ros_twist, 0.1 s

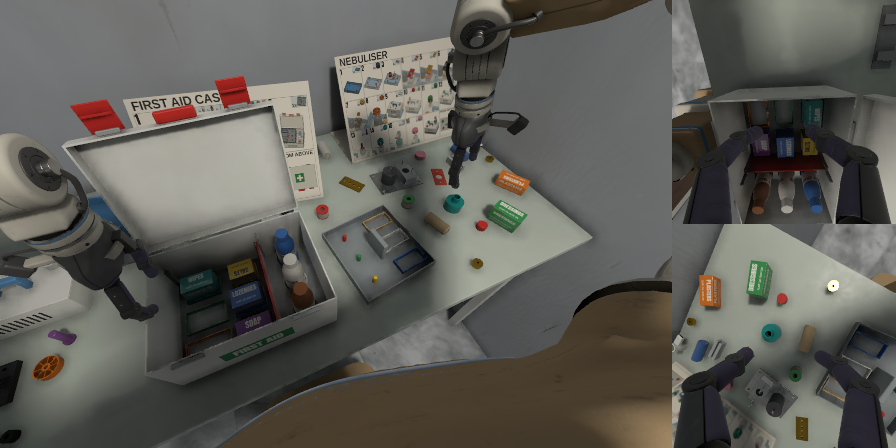R 392 -460 182, -8 -28 -96, -50 84 -20, 71, tips 0 -44 146, 0 44 147. L 357 177 173, 0 0 -100, 100 1 0, 49, tips 0 33 146, 0 -32 146. Base. Camera 88 -30 566, 56 -23 -80, -38 -92 0

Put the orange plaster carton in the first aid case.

right_twist: {linear: {x: 0.000, y: 0.025, z: 0.011}, angular: {x: -0.04, y: 0.02, z: 0.00}}
right_gripper: {position: 0.071}
right_thumb: {thumb_x: 0.000, thumb_y: 0.000, thumb_z: 0.000}
right_index: {index_x: 0.000, index_y: 0.000, index_z: 0.000}
left_twist: {linear: {x: 0.000, y: 0.025, z: -0.004}, angular: {x: -0.03, y: 0.00, z: 0.00}}
left_gripper: {position: 0.049}
left_thumb: {thumb_x: 0.000, thumb_y: 0.000, thumb_z: 0.000}
left_index: {index_x: 0.000, index_y: 0.000, index_z: 0.000}
cmd_vel: {linear: {x: 0.000, y: -0.070}, angular: {z: 0.00}}
